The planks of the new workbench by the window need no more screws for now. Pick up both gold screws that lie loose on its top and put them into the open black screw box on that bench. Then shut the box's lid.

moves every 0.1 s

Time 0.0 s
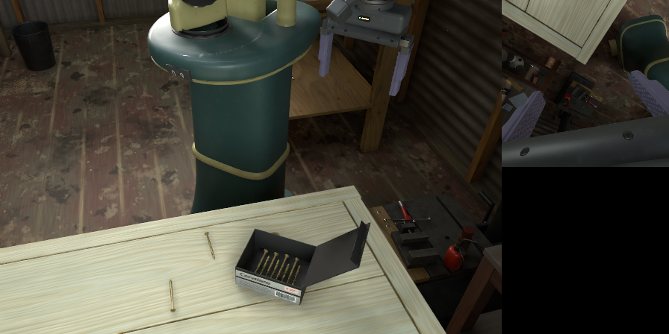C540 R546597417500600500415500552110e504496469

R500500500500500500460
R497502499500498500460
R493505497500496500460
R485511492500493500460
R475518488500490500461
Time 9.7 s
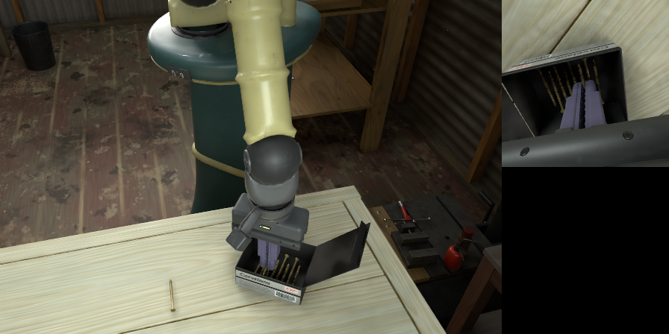C540 R509659373500600500407500537003e498538420

hold
hold
hold
R500500500500500500511
hold
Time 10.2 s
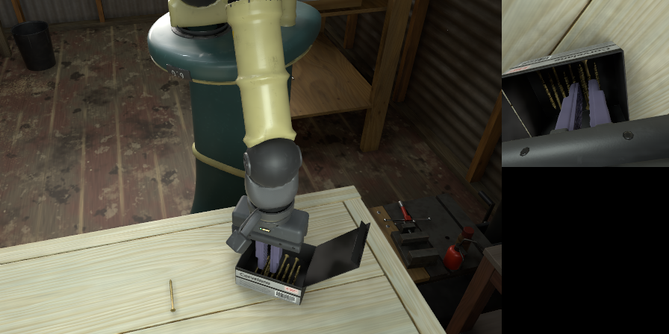C540 R509660373500600500407500537014e498539420

hold
R500499501
hold
hold
hold
R500494500
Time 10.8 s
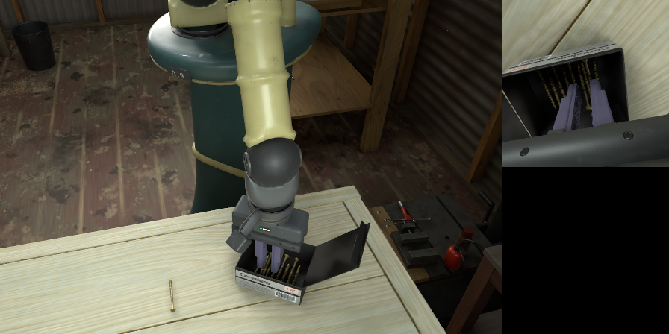C540 R509660373500600500407500537014e498539420

R499486500
R498475499500497500500
R495467498500494500516
R486469496500491500500
R475477493501489500500
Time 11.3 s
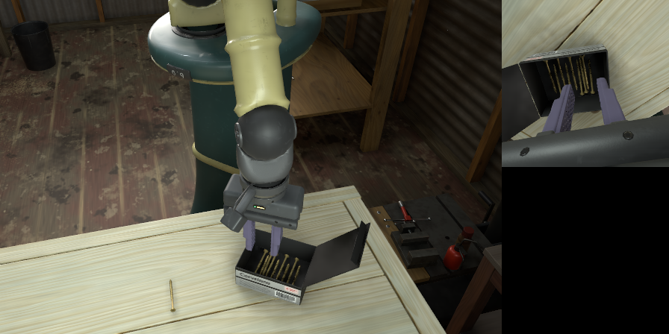C540 R505646372500600500404500528030e494530424

R463491489501488500500
R455503486500488500500
R451510485500488500500
R451511485500488500500
R457514488500488500500
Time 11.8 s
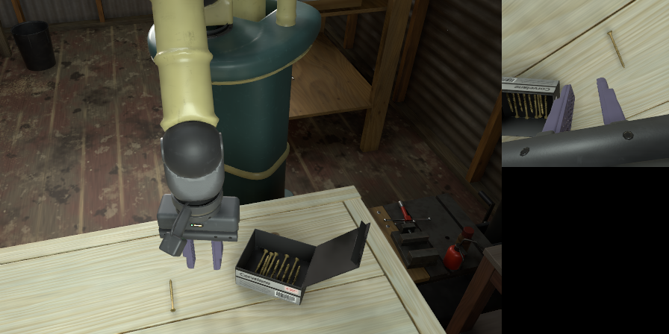C540 R481648365500600500400500505030e477533420

R461518488499488500500
R471522491499488500500
R481522494500489500500
R492517498500491500500
R498511499500493500500
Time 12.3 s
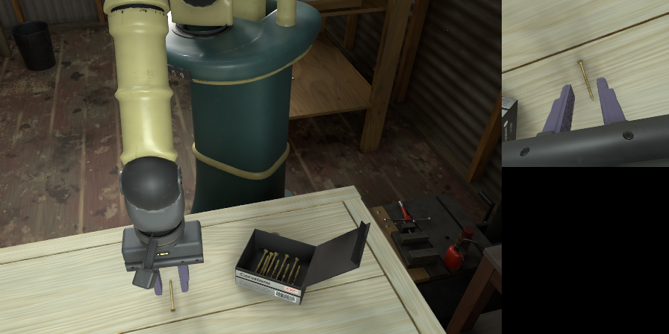C540 R469659361500600500401500485030e466543415

R500505500
hold
R501499501
hold
R501500500
